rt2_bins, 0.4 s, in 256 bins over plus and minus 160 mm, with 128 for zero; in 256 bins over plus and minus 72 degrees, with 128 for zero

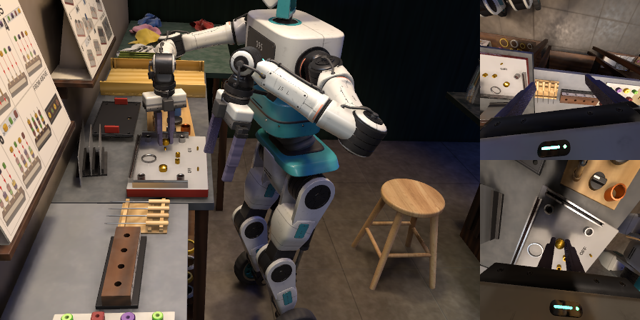R 435 -43 72, 0 0 -100, -100 -6 0, 24. L 396 351 212, 21 0 -98, 0 100 0, 128. Base. Camera 746 1279 806, -35 -79 -51, -93 37 7

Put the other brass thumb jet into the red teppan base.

0 128 126 113 128 128 128 255 128 128 128 128 128 128 0 128 128 128
